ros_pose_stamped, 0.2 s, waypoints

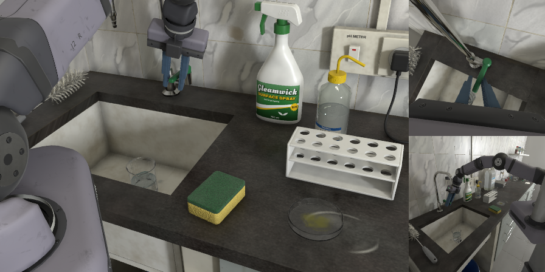R 394 566 925, -4 41 -91, 85 -47 -25, 27. Camera 172 -354 1346, 26 81 -53, 94 -34 -6
pose: {position: {x: 0.3938, y: 0.5659, z: 0.9250}, orientation: {x: -0.852, y: -0.479, z: -0.083, w: 0.193}}
gripper: {position: 0.0274}

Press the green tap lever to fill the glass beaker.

pose: {position: {x: 0.3918, y: 0.5678, z: 0.9265}, orientation: {x: -0.849, y: -0.482, z: -0.084, w: 0.198}}
gripper: {position: 0.0473}
